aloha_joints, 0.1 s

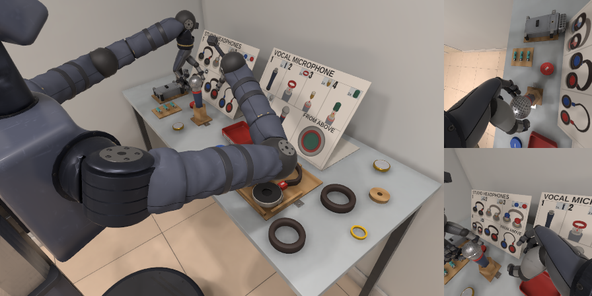R joints 67 25 -56 90 -130 62 -103, 659 3 208, 8 66 -74, 99 -12 0, 29, tips 15 16 124, 15 78 126, 6 44 74, -10 40 66, -22 39 60. L joints 88 14 -68 47 70 -113 140, 669 158 183, 13 -45 -88, 35 -81 46, 59, tips 15 -9 124, 23 -84 125, 6 -84 126, -10 -40 66, -21 -39 60. Torso joints 643. Base. Camera -62 -545 637, 60 50 -62, 58 -81 -9
[1.531, 0.250, -1.195, 0.812, 1.222, -1.967, 2.447, 0.62, 0.015, -0.009, 0.124, 0.023, -0.084, 0.125, 0.006, -0.084, 0.126, -0.010, -0.040, 0.066, -0.021, -0.039, 0.060, 1.167, 0.439, -0.979, 1.579, -2.277, 1.074, -1.794, 0.30, 0.015, 0.016, 0.124, 0.015, 0.078, 0.126, 0.006, 0.044, 0.074, -0.010, 0.040, 0.066, -0.022, 0.039, 0.060, 0.643, 0.000, 0.000, 0.000]

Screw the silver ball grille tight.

[1.528, 0.242, -1.179, 0.795, 1.223, -1.983, 2.536, 0.62, 0.015, -0.010, 0.124, 0.023, -0.084, 0.125, 0.006, -0.084, 0.126, -0.010, -0.040, 0.066, -0.021, -0.039, 0.060, 1.167, 0.439, -0.979, 1.580, -2.278, 1.075, -1.794, 0.31, 0.016, 0.016, 0.124, 0.015, 0.078, 0.126, 0.006, 0.044, 0.074, -0.010, 0.040, 0.066, -0.022, 0.039, 0.059, 0.643, 0.000, 0.000, 0.000]
